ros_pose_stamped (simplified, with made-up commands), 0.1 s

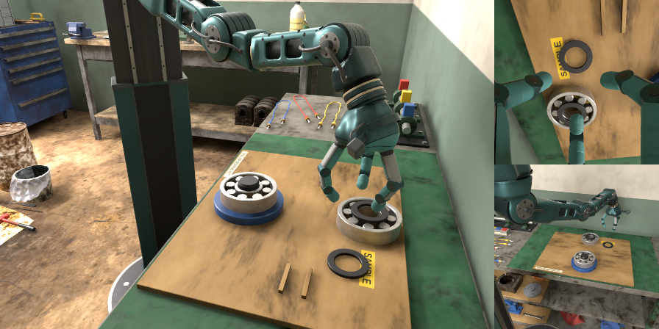R 673 274 171, -1 0 -100, -96 -27 1, 63, tips 0 -40 152, 34 20 153, -34 20 153. Base. Camera 1130 -70 502, -85 27 -46, 31 95 -1
pose: {position: {x: 0.6732, y: 0.2736, z: 0.1709}, orientation: {x: 0.798, y: -0.603, z: -0.003, w: 0.003}}
gripper: {position: 0.0627}
thumb: {thumb_x: 0.0000, thumb_y: -0.0400, thumb_z: 0.1523}
index: {index_x: 0.0340, index_y: 0.0197, index_z: 0.1526}
middle: {middle_x: -0.0343, middle_y: 0.0198, middle_z: 0.1528}
base: {forward: 0.0000, left: 0.0000, turn_left: 0.000}

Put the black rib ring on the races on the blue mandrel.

pose: {position: {x: 0.6738, y: 0.2735, z: 0.1520}, orientation: {x: 0.798, y: -0.603, z: -0.003, w: 0.003}}
gripper: {position: 0.0632}
thumb: {thumb_x: 0.0000, thumb_y: -0.0398, thumb_z: 0.1522}
index: {index_x: 0.0349, index_y: 0.0203, index_z: 0.1526}
middle: {middle_x: -0.0348, middle_y: 0.0198, middle_z: 0.1529}
base: {forward: -0.0003, left: 0.0000, turn_left: 0.000}
